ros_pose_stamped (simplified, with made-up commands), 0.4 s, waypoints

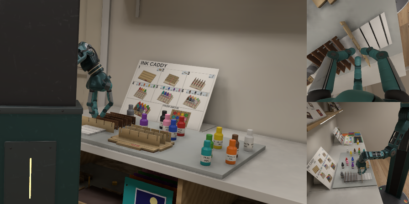R 399 -252 77, 0 0 -100, 34 94 0, 17, tips 0 -17 153, 14 8 153, -15 9 153. Base. Camera -1110 10 405, 94 -30 -17, -29 -95 7
pose: {position: {x: 0.3991, y: -0.2522, z: 0.0774}, orientation: {x: 0.171, y: 0.985, z: -0.002, w: 0.002}}
gripper: {position: 0.0170}
thumb: {thumb_x: 0.0000, thumb_y: -0.0166, thumb_z: 0.1529}
index: {index_x: 0.0145, index_y: 0.0084, index_z: 0.1526}
middle: {middle_x: -0.0148, middle_y: 0.0085, middle_z: 0.1525}
base: {forward: 0.0000, left: 0.0000, turn_left: 0.000}

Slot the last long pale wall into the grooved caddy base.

pose: {position: {x: 0.3990, y: -0.2518, z: 0.0669}, orientation: {x: 0.168, y: 0.986, z: -0.002, w: 0.002}}
gripper: {position: 0.0158}
thumb: {thumb_x: 0.0000, thumb_y: -0.0146, thumb_z: 0.1530}
index: {index_x: 0.0130, index_y: 0.0072, index_z: 0.1526}
middle: {middle_x: -0.0136, middle_y: 0.0081, middle_z: 0.1525}
base: {forward: 0.0004, left: 0.0000, turn_left: 0.000}
